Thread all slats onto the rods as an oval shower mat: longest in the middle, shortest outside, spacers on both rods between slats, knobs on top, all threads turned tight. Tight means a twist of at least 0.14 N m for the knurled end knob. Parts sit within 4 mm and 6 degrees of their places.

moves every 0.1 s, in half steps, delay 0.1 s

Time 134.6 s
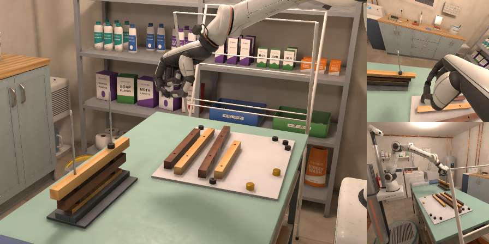C520 R488601578478594475425501567005t525547654i525584657m509564589r485560580l469560572e600508507

R431460429500486503500
R429466431498486501500
R429472431498486501500
R428476429498488501500
R430478428500488503500
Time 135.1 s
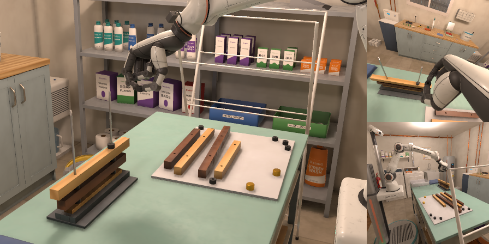C520 R468592558482594472417501556005t525547654i525584657m509564589r485560580l469560572e594510504

R427484425500486503500
R426490426500486503500
R423494425498488501500
R426496426498488501500
R430498428500488503500
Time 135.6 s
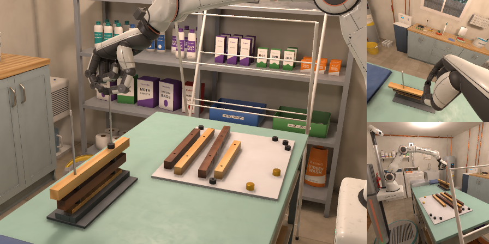C520 R447589538486594470411501546005t525547654i525584657m509564589r485560580l469560572e582515503

R433498433500488503500
R446498446500490503500
R463498465500494503500
R485498484
hold
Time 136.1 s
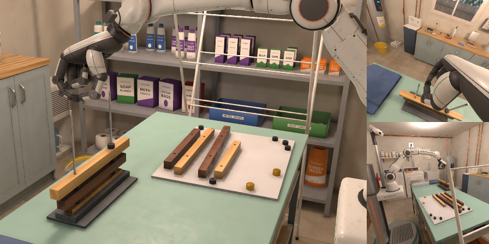C520 R432589524488594469407501538005t525547654i525584657m509564589r485560580l469560572e570523501

hold
Rt500506498i502492496r500501499
R503498500498500501500
hold
hold
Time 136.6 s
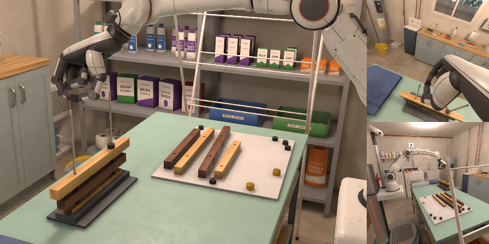C520 R432589524487594468407500538005t525547655i526584656m509564589r486561579l469560572e570523501

hold
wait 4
R504498502
hold
R504496502
hold
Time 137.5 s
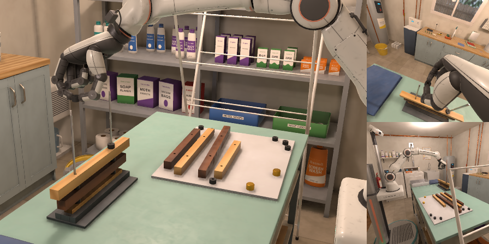C520 R432589524487594468407500538005t525547655i526584656m509564589r486561579l469560572e570523501

hold
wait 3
R496504485
R491508469
R491514469
R495516481
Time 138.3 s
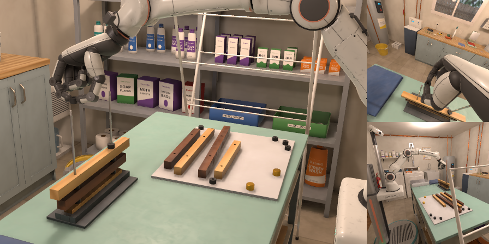C520 R431590521487594468407500538005t525547655i526584656m509564589r486561579l469560572e570523500

R498518491
R502514496
R503508500
R503500500
hold
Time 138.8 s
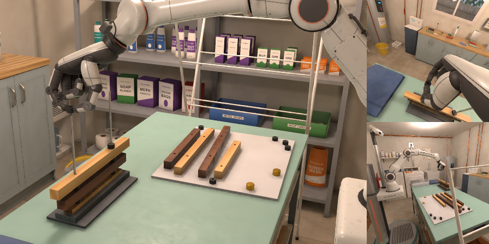C520 R430595518487594468407500538005t525547655i526584656m509564589r486561579l469560572e569524499

hold
R503518500
R503544500
R503572500
R503590500
R503602500
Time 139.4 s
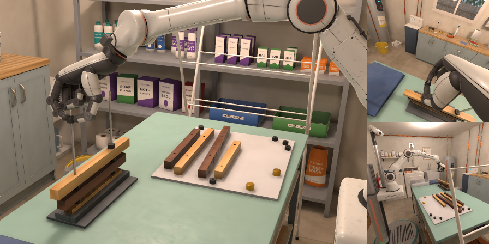C520 R430604518488594468407500537005t525547655i526584656m509564589r486561579l469560572e567525500

R503602500
R503598500
R504592502
R503570500
R501544502
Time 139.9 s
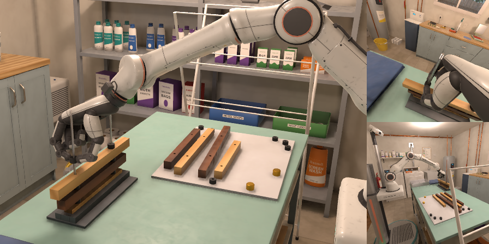C520 R430631518488594468407501537005t525547655i526584656m509564589r486561579l469560572e561532502

R503520500
hold
hold
hold
Rt500503499i500496499
Rt501500500i500499500
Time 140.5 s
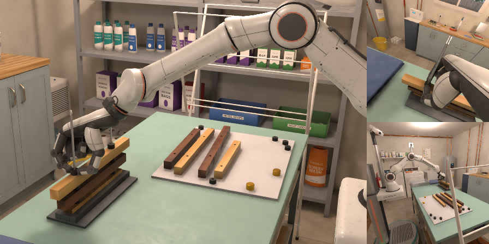C520 R430638518487594468407500538005t525547654i526584656m509564589r486561579l469560572e560534502

Rt500499500i500501500
Rt500499500i500502500
Rt500498500i500502500
R502496503t500497500i500503500
R508480517t499491502i499509500m500498506r500500504l501498504
R519462531t499493500i499507500m500499508r500498505l500498504
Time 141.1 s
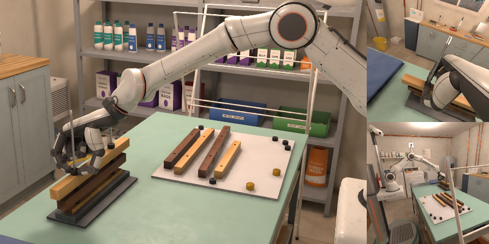C520 R430637518487594468407500538010t525544655i526587657m509564589r486561579l469560572e560534502

R540450535t499497500m500500508r500497510l501497508
R556452530t500501499i499501500m499500508l500499505
R554460512m499499507r500500505l500501504
R544474494m500499505r500500503l501500502
R524488489r500500503l501500502
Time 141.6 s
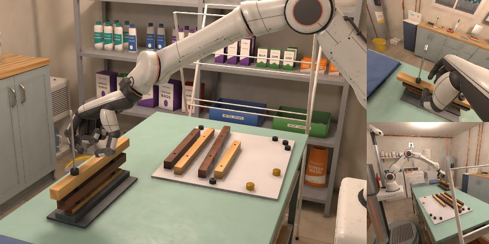C520 R440626525486594468408499538018t524539655i524594657m509562602r486558590l469557580e569525503

R509496496m500500502
Rr500500502l500499502
hold
hold
Rt500496505i500504506m500500506
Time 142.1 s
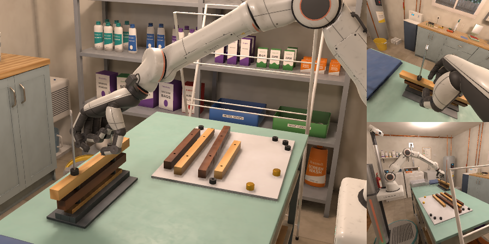C520 R443625523487594468407500538018t524539655i524595657m509562605r486557594l469556584e571522502

Rt500482517i499521518m499502527
Rt501463521i501539520m497531558
Rt501457514i505544511m500577562
Rt498467503i508528501m501572538l501500501
Rt497484498i508511499m503549510
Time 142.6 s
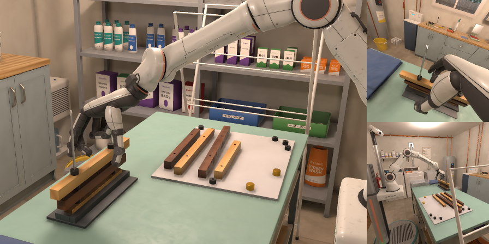C520 R443625523487594468407500538112t525495677i527642678m507616676r486557594l469556584e571522502

Rt497493498i505503499m501521499
hold
Ri501501500
hold
R510498503t500510501i501499499m500495500
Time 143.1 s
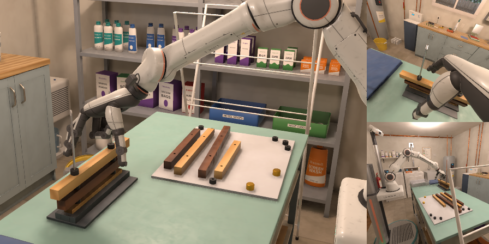C520 R443625523487594468407500538136t522484675i533645678m509649677r486558594l470556585e571522502

R528502514503500500500t500515502i500492500m500489501
R551506527504498499500t500516501i500491500m500487501
R574510537506498498500t499513500i500494498m500488500
R588514546508498497500t499512500i500493499m500489500
R592514548506498498500t500513500i500489500m500488500
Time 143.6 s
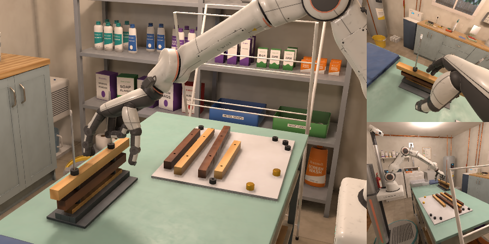C520 R456627530488595472407499537107t521505677i533634678m508633678r486558594l470556585e577518503

R593516550505498496500t500513500i500488500m500488500
R594516551506498495500t500510500i500488500m500488500
R592516548506498495500t500509500i500489500m501488500
R592516548508496494500t500508500i500488500m501488500
R592516551508496494500t500508500i500488500m500488500
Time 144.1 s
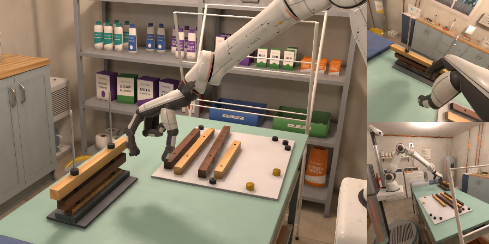C520 R481632544490597478406498535070t521522677i533615678m509613678r486558594l470556585e589512505

R591516554506498495500t500508500i500488500m500487500
R588518559506498495500t500509500i500488500m500487500
R581518564506496495500t500509500i500489500m500494500
R577520572508496494500t500503500i500494500m500496500
R569520573508498494500t500503500i500497500
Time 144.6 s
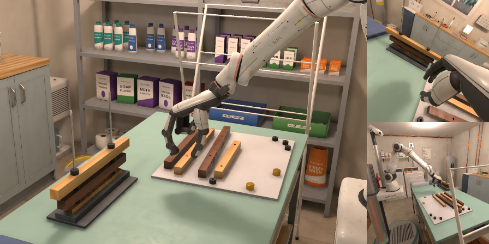C520 R504636560493598484406499533038t521536677i533595678m509596678r486558594l470556585e598509508

R565522581508498497500t500503499i500498499m500497499
R556520586508498497500t500501500i500499500m500499500
R549520591509498496500t500502500i500499500m500499500
R540520592509498496500t501507499i500497500m500497499r500500497l500500498
R536520593508498497500t500501500i500501500m500501500r500499500l500499500
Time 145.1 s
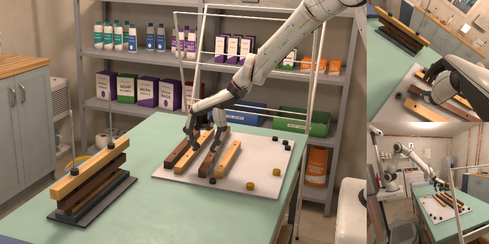C520 R520643584496600491405499531033t521538677i533593678m509593678r486558594l470556585e600512518

R534520597508498497500
R532520594508500497500
R530518593509500498500
R529516584509498498500
R523512566509498498500
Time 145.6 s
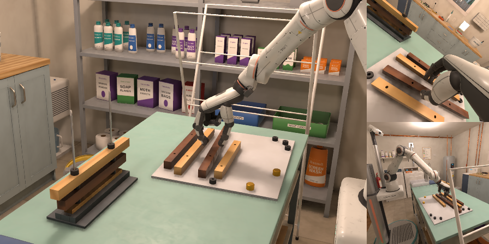C520 R529649610499600497404500529034t521539677i533594678m509594678r486557594l470555585e599521533

R514508542
R506500518
hold
hold
hold
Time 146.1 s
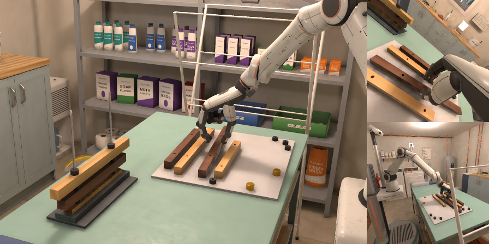C520 R532650619500600499404500528034t521539677i533594678m509594678r486557594l470555585e600526538

hold
hold
R500498497
R499498496
hold
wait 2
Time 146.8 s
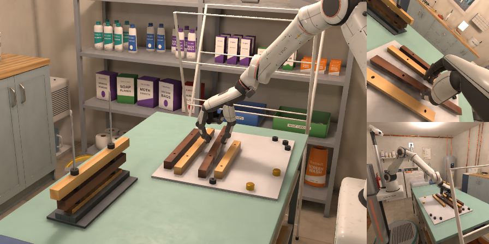C520 R531650618500600500404500528034t521539677i533594678m509594678r486557594l470555585e600526538

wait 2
R501508494
R500518490502502499500
R501522492
R501518494
R500510497
R500502497
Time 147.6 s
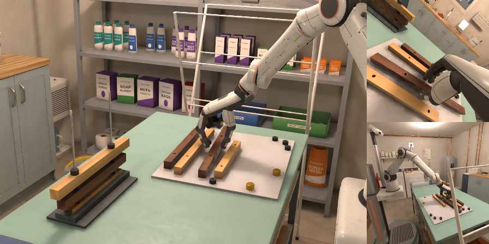C520 R531655617500600500404500529034t521539677i533594678m509594678r486557594l470555585e599527539

hold
hold
R497498500t500494500i500506500m500506500
R491498502
Rm500504500
hold
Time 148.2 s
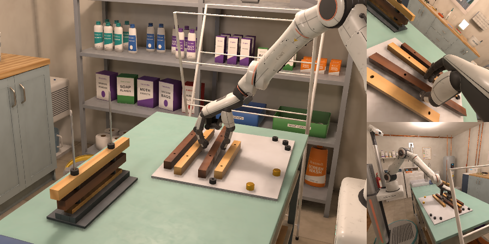C520 R530655618500600500404500529044t521534677i533600678m509599678r486557594l470555585e598528539

hold
R503498498t500504500i500497500m500498500
R505498496t500506500i500495500m500495500
R506498495t500505500i500495500
R508498497t500503500i500498500m500499500r500501500l501501500
R506510498t501511498i500495499m500496499r500501497l501501497
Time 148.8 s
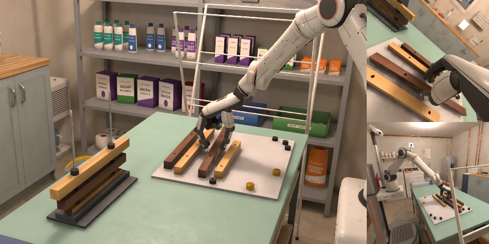C520 R531655617500600500404500529035t521538677i533596678m509595678r486557594l470555585e598527539

R503520498t500502500i500498500m500498500r500501500l500501500
R502516496t500497500i501500500m500500501r500500501l500500501
Rt499494501i500502500
Ri500501500m500505501
Rt500499500m500505501
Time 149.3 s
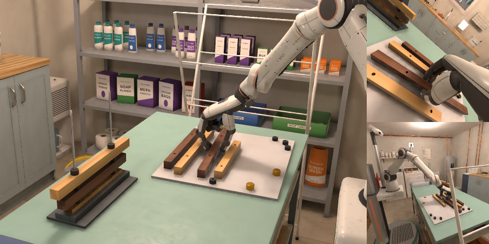C520 R531657617499600501404499529031t521539676i534594678m509591677r486557594l470556585e598528540

R500504497
R500488497m500506502
R500468500
R502458506m500501500
R505466506m500498499
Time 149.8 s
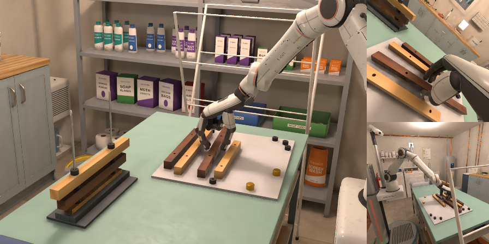C520 R531655617500600501404500529035t521539676i534594678m509597679r486557594l470556585e599527539

R505482504
Rm500498500
hold
hold
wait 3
R497508492
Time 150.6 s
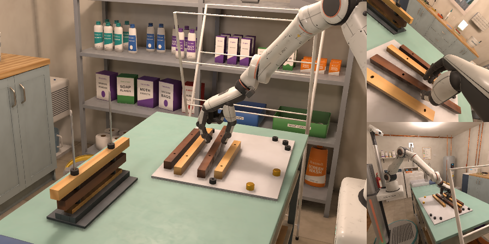C520 R532650619500600500404500529034t521539676i534594678m509594678r486557594l470556585e600526538

R496518488
R497522490
R499518496
R500510497
hold
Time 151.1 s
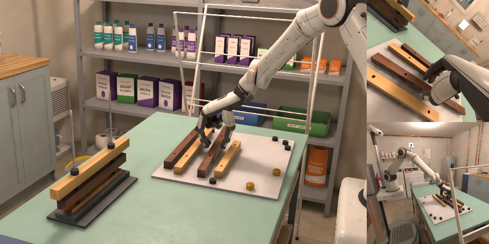C520 R531655617501600500404500529034t521539676i534594678m509594678r486557594l470556585e599527539

hold
R496498498t500497500i500504500m500504500
R491498502t500494500i500506500m500506500
R493498500
hold
